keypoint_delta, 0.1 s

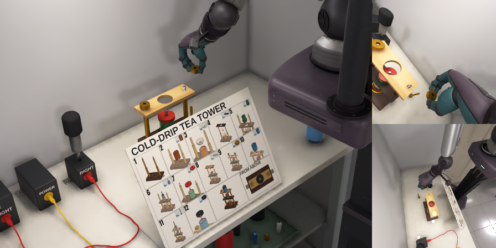R -14 876 1474, 9 99 13, -79 -1 61, 20, tips 16 28 124, 24 63 125, 7 62 125, -10 42 56, -22 42 51. Base. Camera 1170, -3 59 81, 100 5 0

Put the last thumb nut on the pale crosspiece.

R473479463489499509511499491t501514497i499492498m500493497r500499501l500500500 B500500500
